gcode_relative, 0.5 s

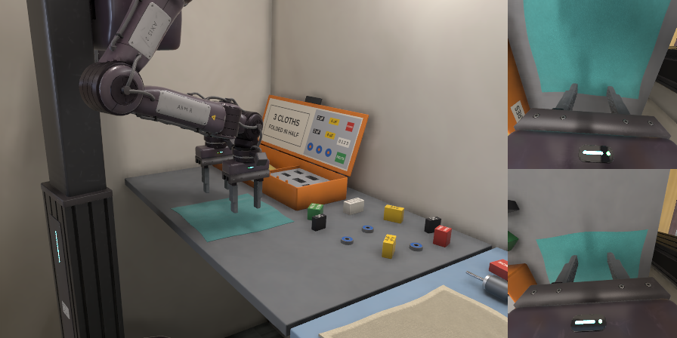R 231 -217 859, 0 0 -100, -98 19 0, 55. L 263 -50 859, 0 0 -100, -98 19 0, 55. Base. Camera -460 -1048 1278, 63 73 -29, 76 -65 1

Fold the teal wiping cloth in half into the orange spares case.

T1 G91 G1 X0.4 Y-0.6 Z-36.7 A0.1 B-0.4 C0.5 S55.4
T2 G91 G1 X-0.8 Y-0.4 Z-35.7
